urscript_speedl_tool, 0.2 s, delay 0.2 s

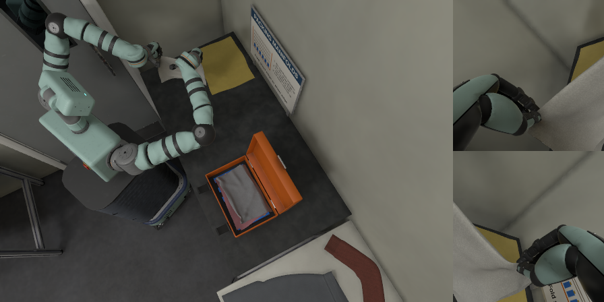R -203 1055 804, 4 99 17, 21 -17 96, 0, tips 15 40 102, 18 46 105, 3 43 103. L -390 1055 845, 3 99 17, -21 17 -96, 0, tips 16 -39 102, 19 -49 106, 4 -41 103. Base. Camera 1319, -7 94 33, 100 7 0

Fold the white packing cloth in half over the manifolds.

speedl(in_tool([0.000, 0.000, 0.000, 0.00, 0.00, 0.00]), a=5) # right
rq_move(255) # right
set_thumb([0.000, 0.000, 0.000]) # right
set_index([0.000, 0.000, 0.000]) # right
set_middle([0.000, 0.000, 0.000]) # right
speedl(in_tool([0.000, 0.000, 0.000, 0.00, 0.00, 0.00]), a=5) # left
rq_move(255) # left
set_thumb([0.000, 0.000, 0.000]) # left
set_index([0.000, 0.000, 0.000]) # left
set_middle([0.000, 0.000, 0.000]) # left
set_base([0.000, 0.000, 0.00])
